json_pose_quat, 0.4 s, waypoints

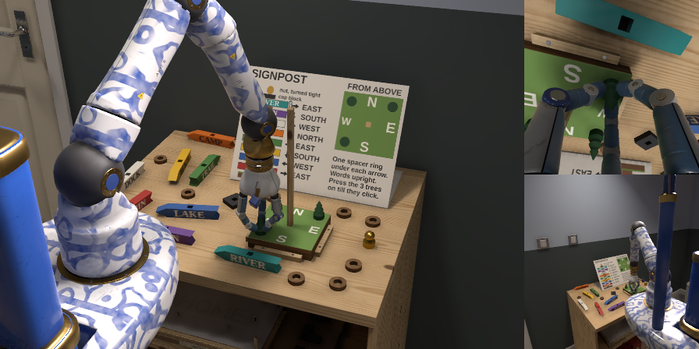R 425 -150 814, -1 1 -100, 26 97 0, 14, tips 0 -16 146, 13 7 146, -13 7 146. Base. Camera -708 -616 1666, 80 32 -51, 37 -93 -2
{"arm": {"position": [0.425, -0.150, 0.814], "rotation": [0.004, -0.130, -0.991, -0.003], "gripper": 0.014, "thumb": [0.000, -0.016, 0.146], "index": [0.013, 0.007, 0.146], "middle": [-0.013, 0.007, 0.146]}, "base": [0.000, 0.000, 0.000]}

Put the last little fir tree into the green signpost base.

{"arm": {"position": [0.425, -0.149, 0.801], "rotation": [0.005, -0.130, -0.991, -0.005], "gripper": 0.001, "thumb": [0.000, -0.008, 0.142], "index": [0.001, 0.001, 0.140], "middle": [-0.002, 0.001, 0.140]}}
